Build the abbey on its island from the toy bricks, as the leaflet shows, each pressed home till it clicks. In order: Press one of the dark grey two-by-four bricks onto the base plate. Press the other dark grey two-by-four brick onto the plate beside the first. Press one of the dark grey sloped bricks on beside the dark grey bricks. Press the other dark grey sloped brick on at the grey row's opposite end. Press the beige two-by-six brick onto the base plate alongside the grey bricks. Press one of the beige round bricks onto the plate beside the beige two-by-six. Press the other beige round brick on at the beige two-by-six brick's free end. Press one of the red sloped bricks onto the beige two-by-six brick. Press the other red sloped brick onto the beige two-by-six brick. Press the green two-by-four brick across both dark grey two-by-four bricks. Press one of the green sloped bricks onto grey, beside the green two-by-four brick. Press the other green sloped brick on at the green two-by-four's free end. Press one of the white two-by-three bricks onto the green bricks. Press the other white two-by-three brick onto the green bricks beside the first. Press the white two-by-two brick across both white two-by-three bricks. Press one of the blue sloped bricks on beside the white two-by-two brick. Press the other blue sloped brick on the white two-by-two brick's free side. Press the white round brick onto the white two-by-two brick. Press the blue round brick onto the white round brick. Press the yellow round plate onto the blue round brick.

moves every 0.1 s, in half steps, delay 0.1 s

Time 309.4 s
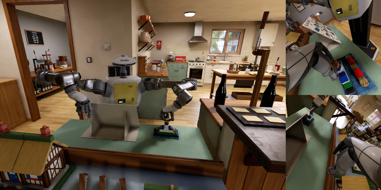C518 R412595450498600501592502460034t513516634i516586635m507547580r489543571e322552513 L543626490502599513599500487013t516471623i518431624m507451568r489453560e602573555

L496500499t501489497
L495502503t501489497
L497506505t501489497
L501514504t501489497e500502498
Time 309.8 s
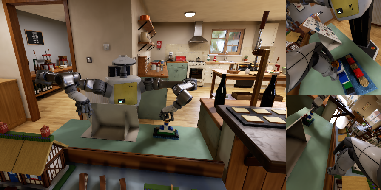C518 R412595450498600501592502460034t513516634i516586635m507547580r489543571e322552513 L543627489502599513599500487013t516471623i518432624m507451568r489453560e602573554

L503518504t501489497
L503520504t501489497
Lt500489497
hold
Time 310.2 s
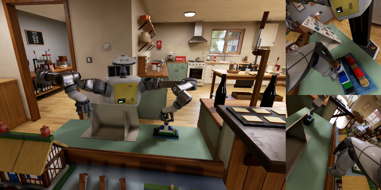C518 R412595450498600501592502460034t513516634i516586635m507547580r489543571e322551513 L543628489502599513599500487014t516472621i519432623m507451568r489453560e602573554

hold
L503508505486500503500t500494499i500505499
L504502509474500503500t500500501i500500501
L504498509480500502500t500501500
L501494506492500502500i500499500
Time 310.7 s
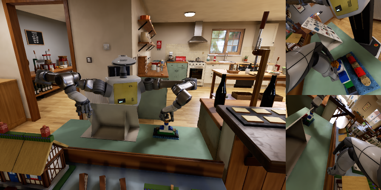C518 R412595450498600501592502460034t513516634i516586635m507547580r489543571e322551513 L543628489500600504599500487014t516471622i518431623m507451568r489453560e604573559

L500490502t500502500i500498500
L500486502t500503500i500497500m500500501r500501501
L505484503t499506500i499492500m500501506r500502505
L511488502i498492500r500501506
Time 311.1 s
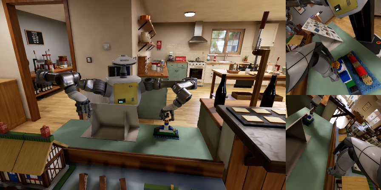C518 R412595450498600501592502460034t513516634i516586635m507547580r489543571e322551513 L543626489500600500599500487017t516473622i518430623m507451568r489454560e605573561

L524492499t500503500m500500506r500501506
L536498497t500500501m500500506r500501506
L530504498m500501505
L518514500m500501504r500501503
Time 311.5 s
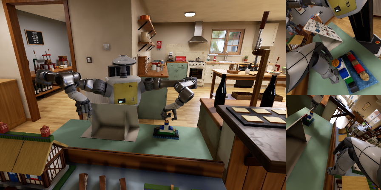C518 R412595450498600501592502460034t513516634i516586635m507547580r489543571e322551513 L548624489499600500599501487025t515478622i517422623m507452576r489456568e605572562

L510528500e499506496
L508542500r500500501e499512496
L508548500i500499502e501524496
L513556501i499499504e501526496
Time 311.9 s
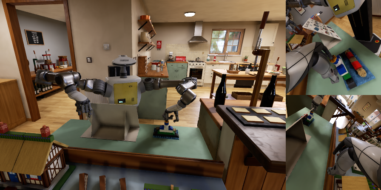C518 R412595450498600501592502460034t513516634i516586635m507547580r489543571e322552513 L550627488498600499599502487024t515477622i517422620m507453580r489457571e605573562

L513556501i499498507
L511548502
L504516501i499499510
L498486502i498498511
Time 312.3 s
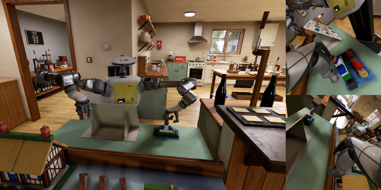C518 R411595450498600501592502460034t513516634i516586635m507547580r489543571e322551512 L550628488495600499599505487024t515477622i518421617m507453580r489456571e605575563

L496480503
L491482504
R497496507500500500500 L469482509
L451484510i500500499
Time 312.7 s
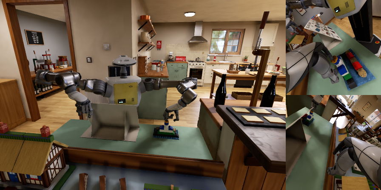C518 R412595449498600501592502460034t513516634i516586635m507547580r489543571e322552513 L550625488498600500599502487025t515477622i516420628m507453580r489456571e605573562

L461490508i501501496
Li501501496
hold
Li500500499
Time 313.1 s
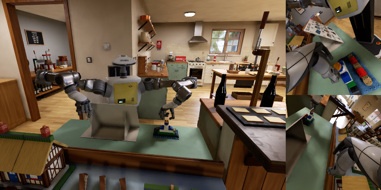C518 R412595450498600501592502460034t513516634i516586635m507547580r489543571e322552513 L543623490500600500599500487024t515477622i517421625m507453580r489456571e604572561

R500498502 L500498502t500501500i500499499
L501490504t499505500i499496500
L502480508t498508504i499492504
L503466524500502500500t498510507i500490507e501474514
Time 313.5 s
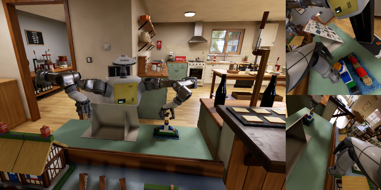C518 R412595450498600501592503460034t513516634i516586635m507547580r489543571e322551513 L543622490500600500599500487026t515478623i517420624m507453580r489456571e605571561

L505456544t497511510i500493509e505466534
L508450570t497512507i500490507e511468561
L511450590t498510504i500490505
L513454601500500500500t498510501i500488502
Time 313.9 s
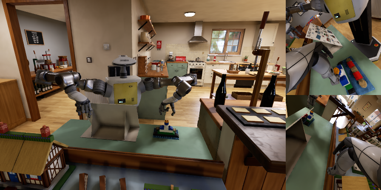C518 R412595450498600501592503460034t513516634i516586635m507547580r489543571e322552513 L544614498500600500599500486046t512492633i516407634m507453580r489456571e606565569

L515458603t498510500i500489500
L514464595t498509500i500490499
L511470583t499508499i501493499
L508476568t499505499
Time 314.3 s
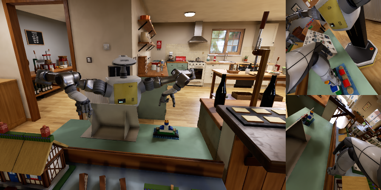C518 R412595450498600501592502460034t513516634i516586635m507547580r489543571e322552513 L547605519500600499599500486067t509505634i516392635m507453580r489456571e607558590

L508482556
L504488538
L503492524
hold
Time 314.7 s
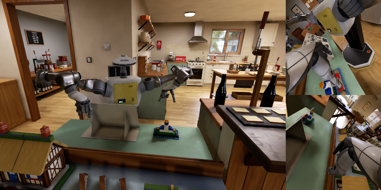C518 R412595450498600501592503460034t513516634i516586635m507547580r489543571e322551512 L549601530500600499599500486073t509510633i517388634m507453580r489456571e606555603

L501498504
hold
hold
hold
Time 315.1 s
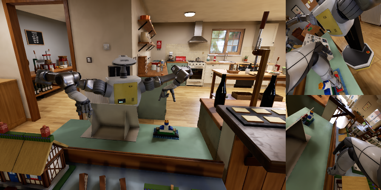C518 R412595450498600501592503460034t513516634i516586635m507547580r489543571e322551512 L549600531500600500599500486074t509510633i517388634m507453580r489456571e605555604

hold
hold
hold
hold
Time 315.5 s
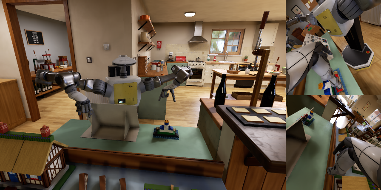C518 R412595450498600501592503460034t513516634i516586635m507547580r489543571e322551513 L549600532500600500599500486074t509510633i517388634m507453580r489456571e605555604

hold
hold
hold
hold
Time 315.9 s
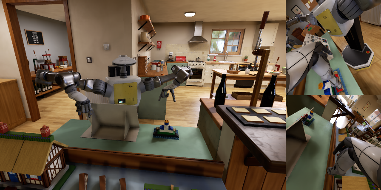C518 R412595450498600501592503460034t513516634i516586635m507547580r489543571e322551513 L549600532500600500599500486074t509510633i517388634m507453580r489456571e605555604

done
